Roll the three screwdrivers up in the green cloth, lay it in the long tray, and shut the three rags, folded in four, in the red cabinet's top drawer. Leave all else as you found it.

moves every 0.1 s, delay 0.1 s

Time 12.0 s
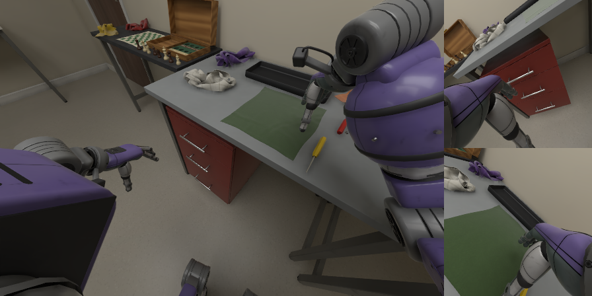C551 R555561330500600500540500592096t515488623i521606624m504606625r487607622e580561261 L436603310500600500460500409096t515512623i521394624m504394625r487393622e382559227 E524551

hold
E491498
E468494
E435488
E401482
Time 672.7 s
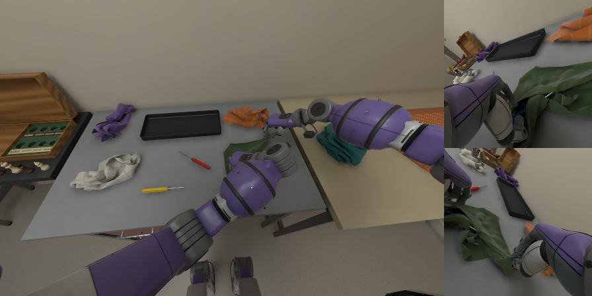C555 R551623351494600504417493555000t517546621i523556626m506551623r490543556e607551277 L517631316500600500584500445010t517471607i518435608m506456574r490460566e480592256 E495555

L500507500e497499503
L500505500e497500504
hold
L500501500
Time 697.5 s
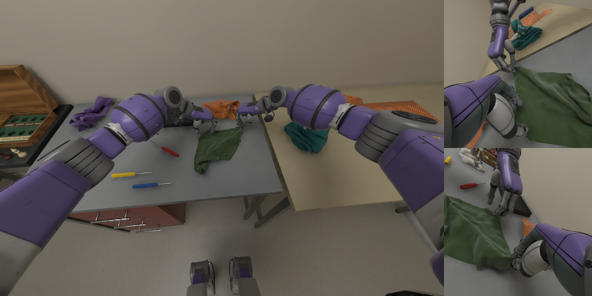C555 R523623369494600504417493555000t517546621i523556626m506551623r490543556e584556295 L482623359501600500409500458034t515478624i523428625m506429625r490460566e426567286 E495555

L499509505t501494499i500504500m500504499r500500499
L499508504t500503501i501500500m500499500r500500501
L500508503m500499501
L500508503i500499500m500498501
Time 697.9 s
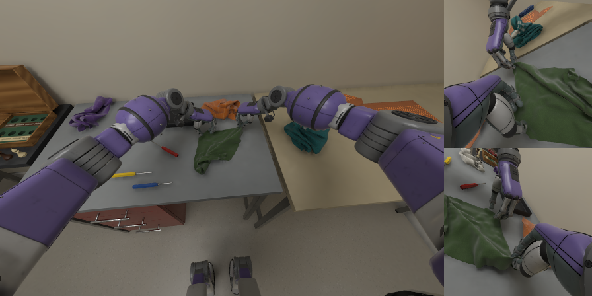C555 R523623369494600504417493555000t517546621i523556626m506551623r490543556e584556295 L482626361501600500409501458028t515474624i524431625m506431625r490460566e429567287 E495555

L500507502
L500505501
L500504500
hold
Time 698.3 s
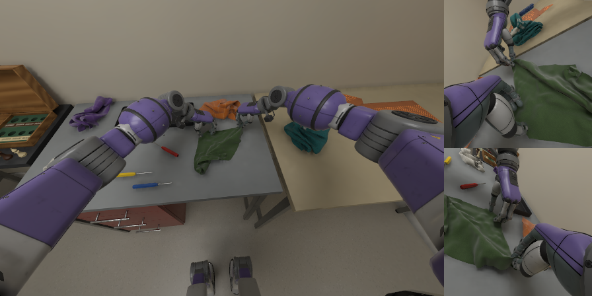C555 R523623369494600504417493555000t517546621i523556626m506551623r490543556e584556295 L482629362501600500409501458031t515476624i524430625m506429625r490460566e432568287 E495555

L500501500
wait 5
R498501500 L500502501
R497502500 L500503501
R496502499500499500500 L500503500
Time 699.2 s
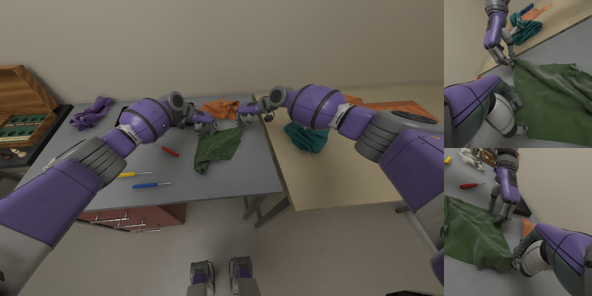C555 R523623369494600504417493555000t517546621i523556626m506551623r490543556e583556295 L482630362500600500409500458031t515476624i524430625m506429625r490460566e432568287 E495555

R496502499 L500503500
R495502499 L500504500
R496502500 L500503500
L500503499
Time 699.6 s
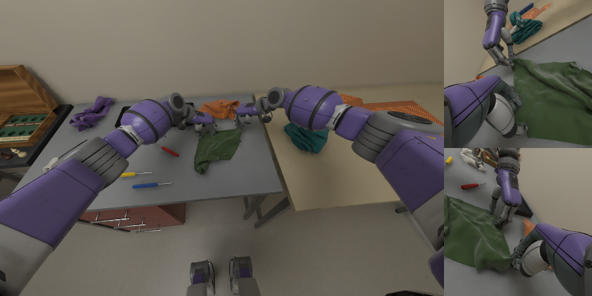C555 R521624368494600504416493554000t517546621i523556626m506551623r490543556e582556295 L482631362500600500409501458032t515477624i524430625m506430625r490460566e433568288 E495555

hold
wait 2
Lt500498500i500501500m500502500
Lt500495500i500504500m500505500
Lm500505500
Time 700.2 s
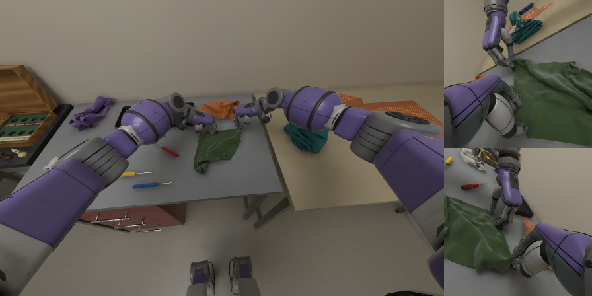C555 R521624368494600504416493554000t517546621i523556626m506551623r490543556e582557295 L482631362500600500409500458031t515476624i523430625m506431625r490460566e433568288 E495555

Lt500495500i500504500m500505500
Lt501495500i500504500m500505500
L500503500t501495500i500504500m500505500
Lt501495500i500504500m500505500
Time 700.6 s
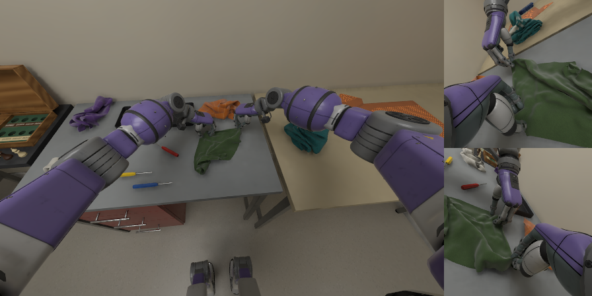C555 R521624368494600504416493554000t517546621i523556626m506551623r490543556e582557295 L482631362500600500409500458020t514472625i524436625m506437625r490460566e433568288 E495555

Lt500495500i500504500m500505500
Lt500495500i500504500m500505500
Lt500494500i500505500m500505500
Lt501494500i500505500m500506500
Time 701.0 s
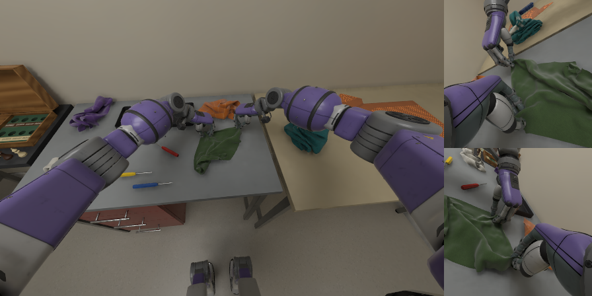C555 R521624368494600504416493554000t517546621i523556626m506551623r490543556e582557295 L482631362500600500409500458010t514468625i524441625m506444626r490460566e433568288 E495555

Lt501494500i500505500m500506500
Lt501493499i500505500m500506499
Lt500493499i500505500m500506499
Lt500493499i500506499
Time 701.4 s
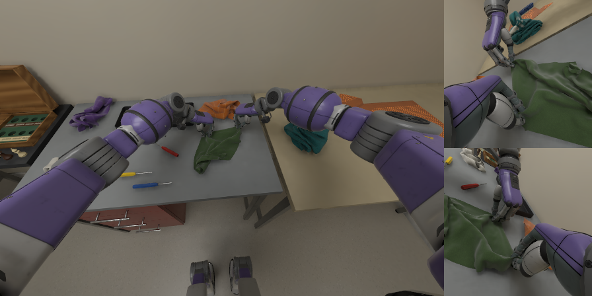C555 R521624368494600504416493554000t517546621i523557626m506551623r490543556e582557295 L482631362500600500409501458000t515463625i524447626m506449626r490460566e433568288 E495555

Lt500497499i500506499m500502499
Lt501487496i498505498m499507497r500500499
Lt502476491i497509496m498512494r500500497
Lt504467485i495513494m498516491
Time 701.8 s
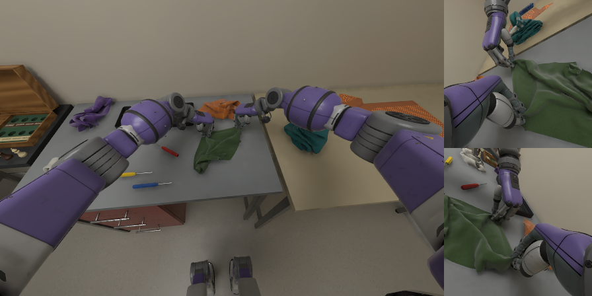C555 R521624368494600504416493554000t517546621i523557626m506551623r490543556e582557295 L482631362501600501409501458000t514463625i524450625m506449626r490460566e433568288 E495555

Lr500500497
Lr500500497
Li501515493r500500497
Lr500500497
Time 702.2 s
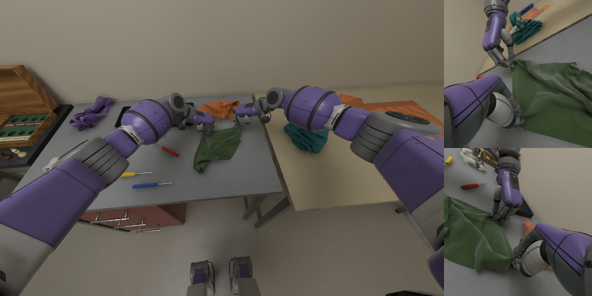C555 R521624368494600504416493554000t517546621i523557626m506551623r490543556e582557295 L482631362501600500409501458000t512462625i518449625m505450626r490459562e433568288 E495555

Lr500500497
hold
Lr500499498
R499500500500499500500 L498501499r500499498
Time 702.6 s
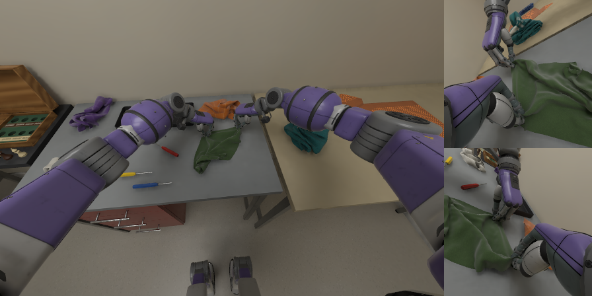C555 R521624368494600504416493554000t517546621i523557626m506551623r490543556e582557295 L482631362501600501409501458000t513462625i520449625m506450626r490459558e433568288 E495555

R499498499 L498497498
R498495498 L497491498500500499500r500499499
R498491496500499500500 L496484497501500498500
R497489494499498500500 L496479495501500498500r499499499
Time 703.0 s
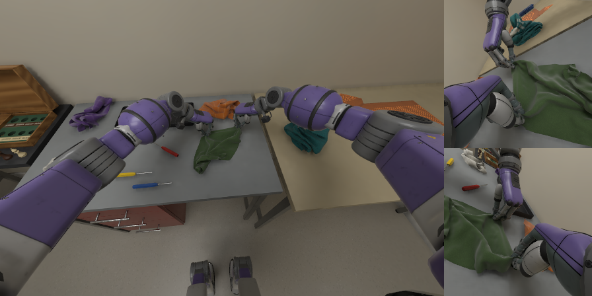C555 R520622368494600504416493553000t517546621i523557626m506551623r490543556e582556295 L481628361501600501409502458000t513462625i520449625m506450626r490458556e431568287 E495555

R498486493 L496477493501500498500
R498484491500499500500 L496476492501500498500e480494495
R499483490501499501500 L496475491501499497500e479493494
R499479486501499502500 L496472488501498496500e476495491
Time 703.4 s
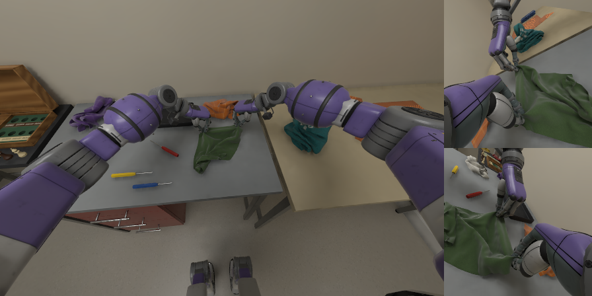C555 R519616364494600504414493551000t517546621i523557626m506551623r490543556e586553295 L480618359504600503409505458000t513462625i520449625m506450626r489457556e423567285 E495555

R499475481501499503500 L496470483501497496500
R499471474502499503500 L495467477501496496500
R500466470502500503500 L495464472502496496500
R501464466501500504500e528481482 L496464468502496496500
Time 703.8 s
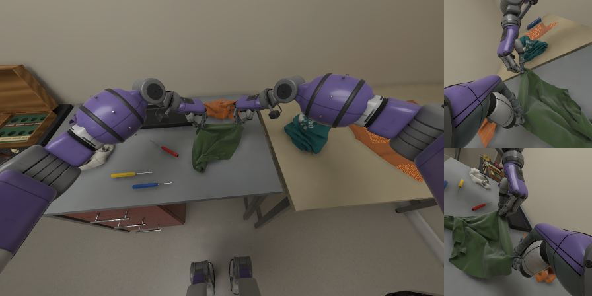C555 R519605355490599507414488550000t517546621i523557626m506551623r490543556e594549290 L478604351510599506412511454000t513462625i520449625m506450626r489457555e412565279 E495555

R501462465501500504500 L496463468502496496500
R502460464501500504500 L496461467502496495500
R502460465502500503500 L496462468501496496500
R503462468502500503500 L497462470501496496500
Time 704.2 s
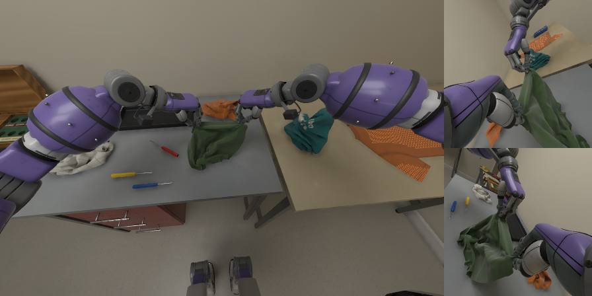C555 R519588341484598510415481550000t517547621i523557626m506551623r490543556e605541282 L477588337516598510416519449000t513462625i520449625m506450626r489457555e400562271 E495555

R504463472502500504500 L497462473502496496500
R505464474501499505500 L497463475503495496500
R505463475502499505500 L497463475503495495500
R504462475502500505500 L498462475502495495500
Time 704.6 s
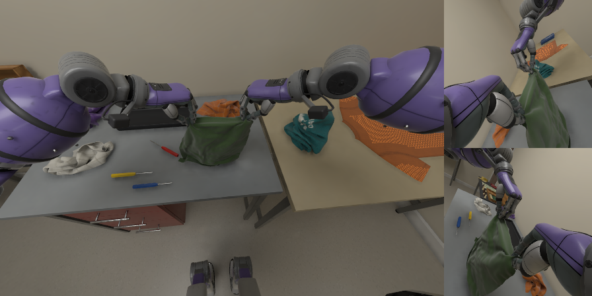C555 R519572329478597513417474549000t517547621i524558626m506552623r490543556e613536274 L477572325521597515421526445000t513462625i520449625m506449627r489457555e392557264 E495555

R504460475502500504500 L498461475502495496500e486482490
R504465479502500504500 L498465479503495497500
R504473485502500503500 L498473485502496497500
R503483491501500502500 L498484491501497498500
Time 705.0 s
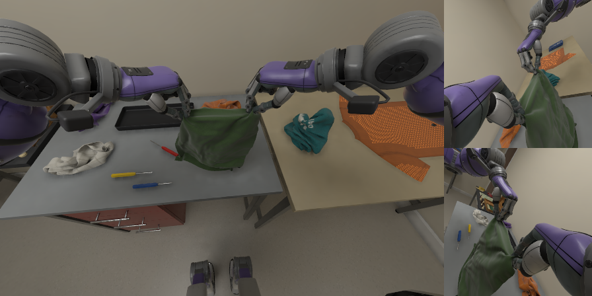C555 R520557319471594517419467548000t517547621i524558626m506552623r490543556e618531266 L477557316526594521426533441000t513462625i520449625m506449627r489457555e386550260 E495555

L498492497
hold
R502500502
hold
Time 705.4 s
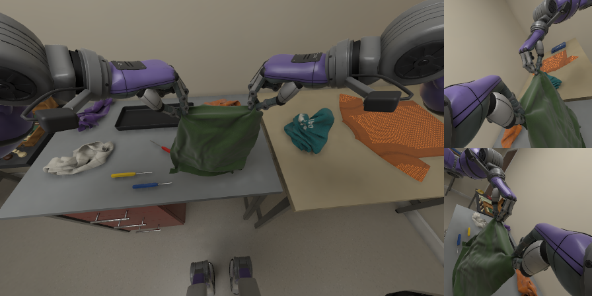C555 R520554317470594518419465547000t517547621i524558626m506552623r490543556e619529263 L477554313527594522428535440000t513462625i520449625m506449627r489457555e385549259 E495555

hold
hold
hold
hold
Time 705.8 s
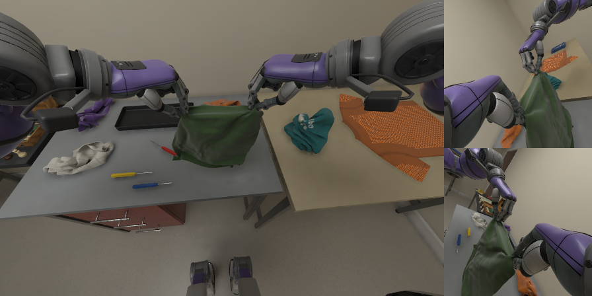C555 R520554317470594518419465547000t517547621i524558626m506552623r490543556e619529263 L477554313527594522427535440000t513462625i520449625m506449627r489457555e385549259 E495555

hold
hold
hold
hold
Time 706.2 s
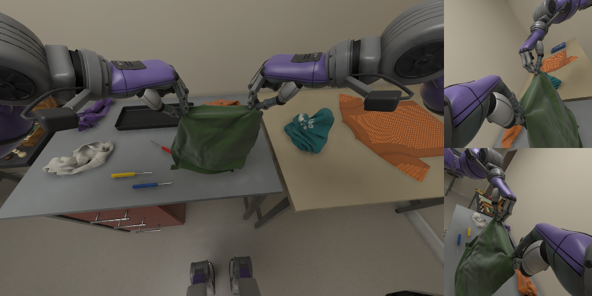C555 R520554317470594518419465547000t517547621i524558626m506552623r490543556e619529263 L477554313527594522427535440000t513462625i520449625m506449627r489457555e385549259 E495555

hold
hold
hold
hold
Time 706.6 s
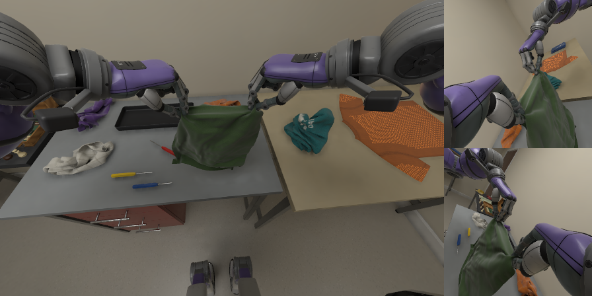C555 R520554317470594518419465547000t517547621i524558626m506552623r490543556e619529263 L477554313527594522427535440000t513462625i520449625m506449627r489457555e385549259 E495555

hold
hold
hold
hold
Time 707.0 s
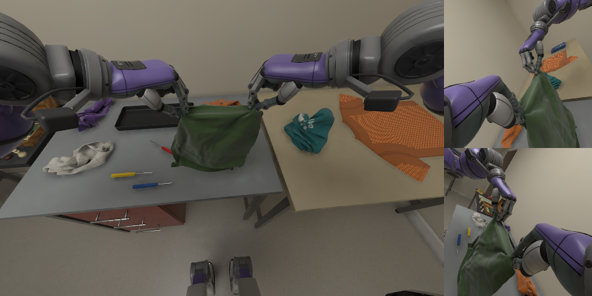C555 R520554317470594518419465547000t517547621i524558626m506552623r490543556e619529263 L477554313527594522427535440000t513462625i520449625m506449627r489457555e385549259 E495555

hold
hold
hold
hold
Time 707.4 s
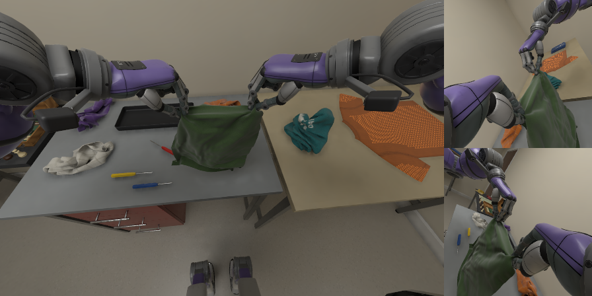C555 R520554317470594518419465547000t517547621i524558626m506552623r490543556e619529263 L477554313527594522427535440000t513462625i520449625m506449627r489457555e385549259 E495555

hold
hold
hold
hold
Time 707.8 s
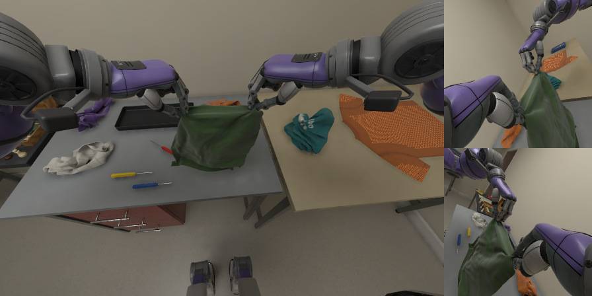C555 R520554317470594518419465547000t517547621i524558626m506552623r490543556e619529263 L477554313527594522427535440000t513462625i520449625m506449627r489457555e385549259 E495555

hold
hold
hold
hold
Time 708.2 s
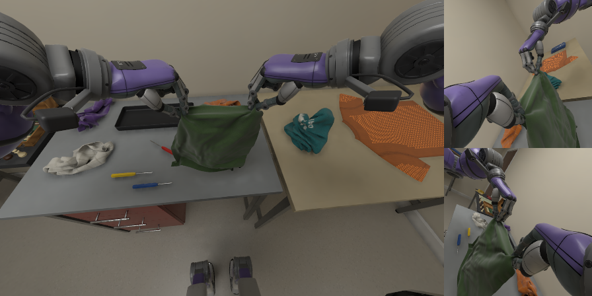C555 R520554317470594518419465547000t517547621i524558626m506552623r490543556e619529263 L477554313527594522427535440000t513462625i520449625m506449627r489457555e385549259 E495555

hold
hold
hold
hold
hold
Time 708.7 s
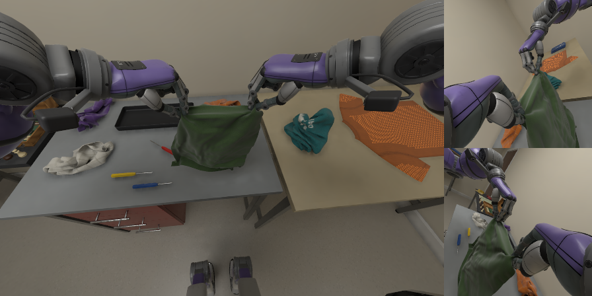C555 R520554317470594518419465547000t517547621i524558626m506552623r490543556e619529263 L477554313527594522427535440000t513462625i520449625m506449627r489457555e385549259 E495555

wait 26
R502500491499497497500 L499500492499503502500
R502501481498493495500 L501501482498507505500
R502502475498490493500 L502502476497511507500
R502504475497488492500 L502504475496514508500
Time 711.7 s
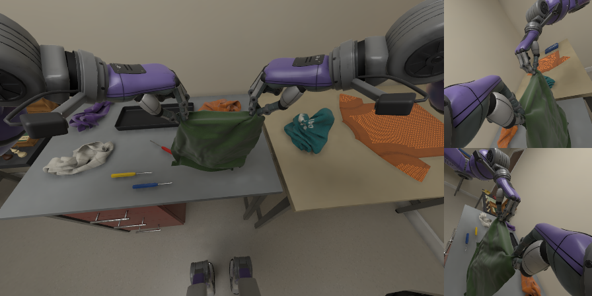C555 R520554312473595514415470542000t517547621i524558626m506552623r490543556e619529263 L478554308524595518422530445000t513462625i520449625m506449627r489457555e385548259 E495555

R501507478497486491500e498496505 L502507479496515508500
R500509483496486491500 L502509484495516508500
R500510489496486491500 L502510490495515508500
R499512494496487492500 L502511495496514508500
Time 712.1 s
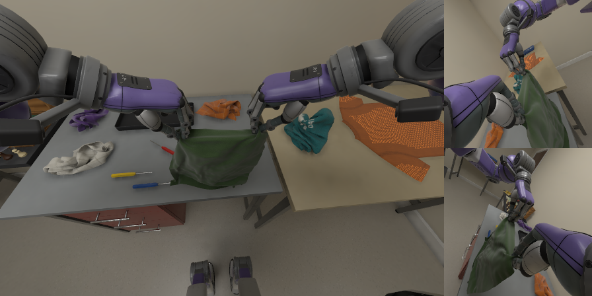C555 R521558303483598506405482526000t517547621i524558626m506552623r490543556e619528264 L479558299516598508409518463000t513462625i520449625m506449627r489457555e386547262 E495555

R499516502498492494500 L500515503497508506500
R499520509499498496500 L499520509498503504500
R499522514499501497500 L498523515499499503500
R499524517499502498500 L498524518499498502500
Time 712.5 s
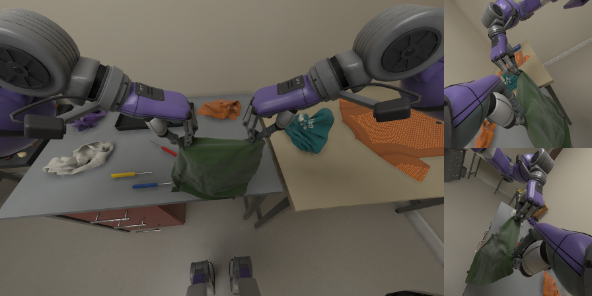C555 R520565304490600502402490519000t517547621i524558626m506552623r490543556e616530270 L479565300510600503405510471000t513462625i520449625m506449627r489457555e389549265 E495555

R500523519500502499500 L498523519500498501500
R500522520500502499500 L498522520500498501500
R499521520500502499500 L497521521500497501500
R499521521500502499500 L497521522
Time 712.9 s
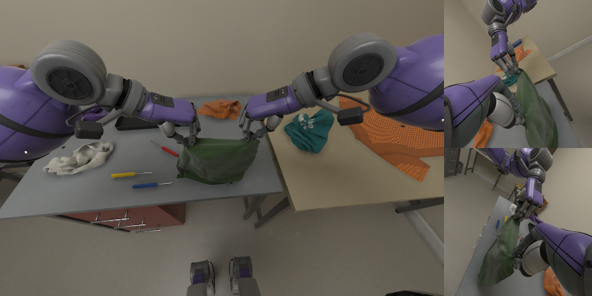C555 R520574311492600501403492522000t517547621i524558626m506552623r490543556e613533273 L478574308508600502405508468000t513462625i520449625m506449627r489457555e391553266 E495555

R499520522500502499500e494504509 L497520522500498501500
R499520523500502499500e492505510 L497520522500498501500
R499519523501502499500 L497520523500497501500
R499520522500502499500 L497520523
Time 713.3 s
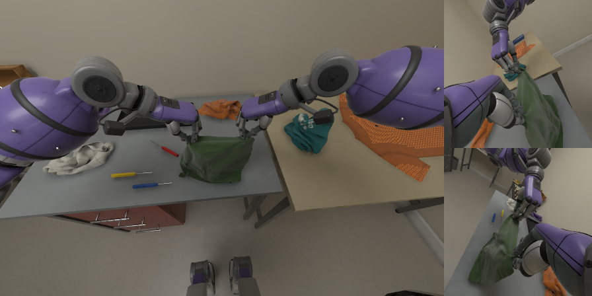C555 R519582320493600501403492525000t517547621i524558626m506552623r490543556e610536278 L477582317507600502406508466000t513462625i520449625m506449627r489457555e394557267 E495555

R500520521500502499500 L498520522501498501500
R500521521 L498520521501498501500
R499521521501501499500 L497521521500498501500
R499521521500501499500 L497522521
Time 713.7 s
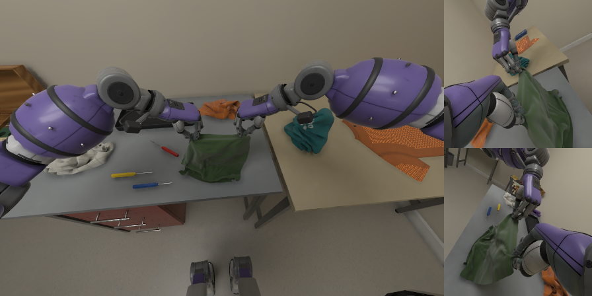C555 R518590329493600501404493527000t517547621i524558626m506552623r490543556e606540281 L477590325507600502407507463000t513462625i520449625m506449627r489457555e397560269 E495555

R499521521500502499500 L497521521500499501500
R500521521 L497521521500498501500
R500521520 L497520521
R499521521500501499500 L497521521
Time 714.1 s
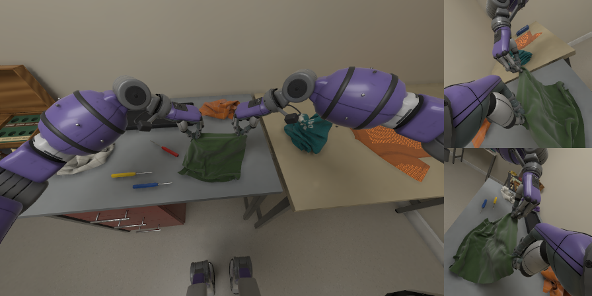C555 R518599337494600501404494528000t517547621i524558626m506552623r490543556e602544285 L476599334506600502408506461000t513462625i520449625m506449627r489457555e401563271 E495555

R499521521e487507510 L497521521501499501500
R500521521500501499500e486507510 L497522521500498502500e511503509
R500521521500502499500e486508509 L497522521
R499521521 L497521522500498502500
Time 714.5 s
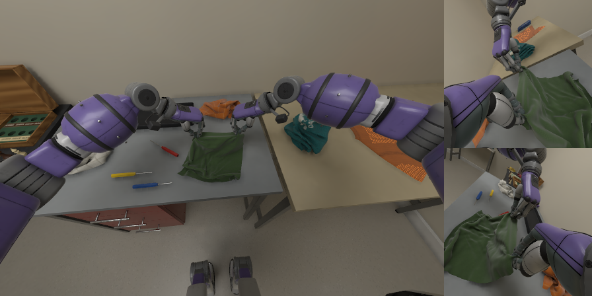C555 R517607345495600501405495530000t517547621i524558626m506552623r490543556e596548289 L476607342505600501409505460000t513462625i520449625m506449627r489457555e406565274 E495555

R499522521500501498500 L497522522
R500522522500501498500 L497522522500498502500
R500522521500501498500 L497522521
R500521520500502498500 L497521520500499502500
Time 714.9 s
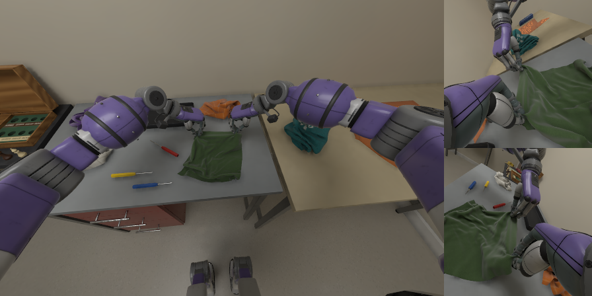C555 R516616354496600500405496532000t517547621i524558626m506552623r490543556e589552293 L475616351504600501409504458000t513462625i520449625m506449627r489457555e413567278 E495555

R500519518 L497518519500499502500
R500518517500501498500 L497517518500499502500
R500516516 L497516517
R500515516 L497515515
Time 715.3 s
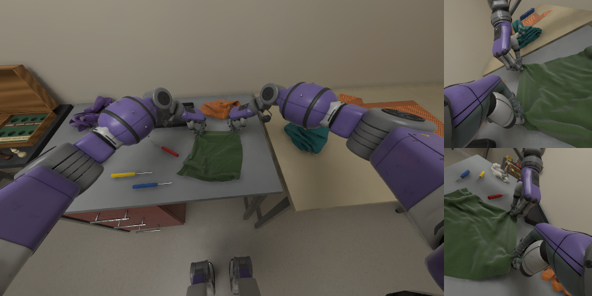C555 R515623362498600500406498533000t517547621i524558626m506552623r490543556e580556296 L474623358502600500410502457000t513462625i520449625m506449627r489457555e421567283 E495555

R500514514 L497514514500499502500
R500513513500500498500 L497513513
R501511510 L498510511
R501508507 L498508507
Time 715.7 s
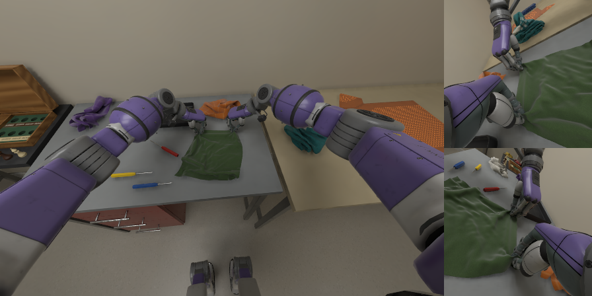C555 R515628367499600500406499533000t517547621i524558626m506552623r490543556e571559299 L474628364501600500410501457000t513462625i520449625m506449627r489457555e429567287 E495555

L498505504
R502502501
hold
hold
R503502501 L497502501
